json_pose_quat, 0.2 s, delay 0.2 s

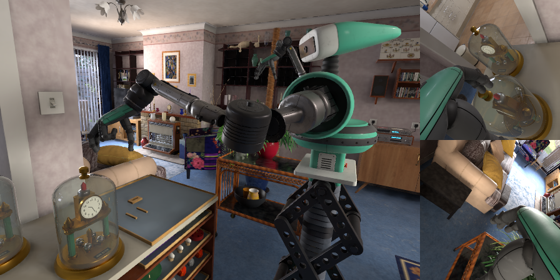R 380 -426 1402, -1 -1 -100, 100 -1 -1, 96, tips 15 -12 123, 21 106 124, 4 106 125, -13 107 122, -28 104 102. L 522 523 1146, 2 2 -100, -71 -71 -3, 80, tips 14 1 124, 24 -94 125, 6 -94 126, -10 -41 66, -22 -39 59. Base. Camera -65 957 1332, 49 -84 -22, -86 -51 4
{"right": {"position": [0.380, -0.426, 1.402], "rotation": [0.002, 0.711, 0.703, -0.006], "gripper": 0.096, "thumb": [0.015, -0.012, 0.123], "index": [0.021, 0.106, 0.124], "middle": [0.004, 0.106, 0.125], "ring": [-0.013, 0.107, 0.122], "little": [-0.028, 0.104, 0.102]}, "left": {"position": [0.522, 0.523, 1.146], "rotation": [0.013, -0.924, 0.383, -0.005], "gripper": 0.080, "thumb": [0.014, 0.001, 0.124], "index": [0.024, -0.094, 0.125], "middle": [0.006, -0.094, 0.126], "ring": [-0.010, -0.041, 0.066], "little": [-0.022, -0.039, 0.059]}, "base": [0.000, 0.000, 0.000]}

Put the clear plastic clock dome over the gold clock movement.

{"left": {"position": [0.496, 0.454, 1.150], "rotation": [0.009, -0.928, 0.372, -0.005], "thumb": [0.015, 0.000, 0.124], "little": [-0.021, -0.040, 0.059]}}
